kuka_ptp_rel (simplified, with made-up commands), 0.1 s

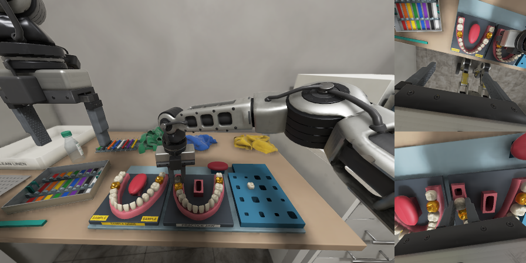R joints 108 -3 -110 71 -65 77 60, 456 69 63, 0 1 -100, 13 -99 -1, 24. L joints 139 54 -103 106 -55 108 -126, 351 244 273, 0 0 -100, 0 -100 0, 110. Torso joints 228. Base. Camera 130 1 395, 90 1 -43, 1 -100 0

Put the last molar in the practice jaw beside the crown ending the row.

R: PTP_REL {A1 0.39, A2 0.06, A3 0.25, A4 0.04, A5 0.23, A6 0.41, A7 0.05}
R: GRIP(38.8)
L: PTP_REL {A1 0.10, A2 0.04, A3 0.04, A4 0.13, A5 0.06, A6 0.02, A7 0.11}
